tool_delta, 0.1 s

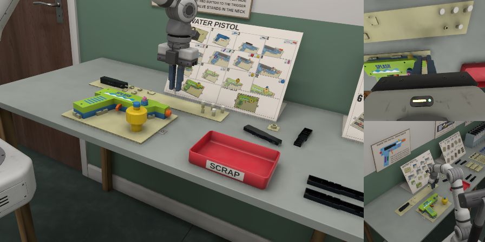R 3 307 861, -1 100 0, 88 1 -47, 12. Base. Camera 397, 3 44 90, 100 -8 0

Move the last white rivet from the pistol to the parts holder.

R534539503499500500488 B500500500
